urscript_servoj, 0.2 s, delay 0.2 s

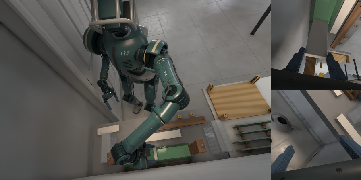R joints -27 18 -18 121 -144 50 -91, 292 -73 46, 42 60 -68, 83 5 56, 110. L joints 116 36 -129 72 -80 104 -32, 501 386 346, -29 46 -84, -84 -54 0, 53. Torso joints 488. Base. Camera 527 437 1076, -36 -34 -87, -46 88 -16
servoj([-0.4780, 0.3153, -0.3168, 2.1123, -2.5217, 0.8739, -1.5833]) # right
rq_move(0) # right
servoj([2.0208, 0.6301, -2.2559, 1.2581, -1.3933, 1.8156, -0.5554]) # left
rq_move(133) # left
set_torso([0.488])
set_base([0.000, 0.000, 0.0000])

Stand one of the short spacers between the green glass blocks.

servoj([1.8951, 0.6271, -2.2641, 1.2610, -1.4336, 1.7047, -0.5011]) # left
rq_move(160) # left
set_base([0.000, 0.000, 0.0002])
